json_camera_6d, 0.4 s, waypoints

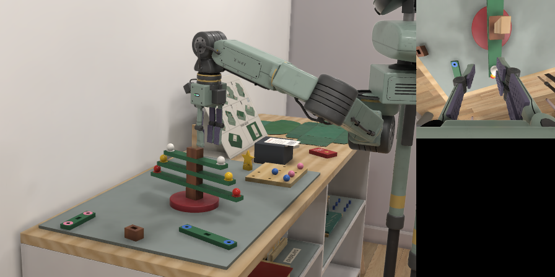R -2 -1 1568, -3 97 25, 71 -16 69, 39. Base. Camera 585, 2 -97 -24
{"arm": {"position": [-0.002, -0.001, 1.568], "rotation": [-0.708, -0.191, 0.680, 0.706, -0.156, 0.691], "gripper": 0.039}, "base": [0.000, 0.000, 0.000]}

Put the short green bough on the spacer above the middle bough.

{"arm": {"position": [-0.001, 0.107, 1.456], "rotation": [-0.729, -0.183, 0.660, 0.684, -0.164, 0.711], "gripper": 0.046}, "base": [0.000, 0.000, 0.000]}
